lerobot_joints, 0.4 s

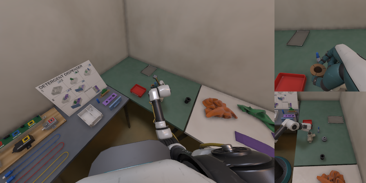R joints 12 0 99 -13 -59 71, 573 -247 150, 54 38 -75, 57 -82 -1, 18, tips 16 24 124, 15 68 125, 6 45 63, -10 43 56, -22 42 51. Torso joints 421. Base. Camera 69 -17 719, 63 -11 -77, -17 -98 0
{"j1.pos": 12.2, "j2.pos": -0.4, "j3.pos": 98.7, "j4.pos": -13.2, "j5.pos": -59.0, "j6.pos": 71.0, "grip.pos": 19, "thumb_x.pos": 16.5, "thumb_y.pos": 23.8, "thumb_z.pos": 124.1, "index_x.pos": 14.8, "index_y.pos": 68.2, "index_z.pos": 124.8, "middle_x.pos": 6.5, "middle_y.pos": 45.4, "middle_z.pos": 62.5, "ring_x.pos": -9.8, "ring_y.pos": 43.3, "ring_z.pos": 55.8, "little_x.pos": -21.6, "little_y.pos": 42.3, "little_z.pos": 50.8, "t1.pos": 420.9, "forward.pos": 0.0, "left.pos": 0.0, "turn_left.pos": 0.0}

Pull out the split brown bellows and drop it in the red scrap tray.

{"j1.pos": 20.4, "j2.pos": -4.5, "j3.pos": 83.9, "j4.pos": -3.1, "j5.pos": -50.6, "j6.pos": 54.3, "grip.pos": 3, "thumb_x.pos": 16.8, "thumb_y.pos": 36.7, "thumb_z.pos": 121.4, "index_x.pos": 16.6, "index_y.pos": 56.2, "index_z.pos": 122.0, "middle_x.pos": 6.5, "middle_y.pos": 45.4, "middle_z.pos": 62.0, "ring_x.pos": -9.9, "ring_y.pos": 43.4, "ring_z.pos": 55.5, "little_x.pos": -21.2, "little_y.pos": 42.3, "little_z.pos": 51.1, "t1.pos": 420.9, "forward.pos": -0.1, "left.pos": 0.0, "turn_left.pos": 0.0}
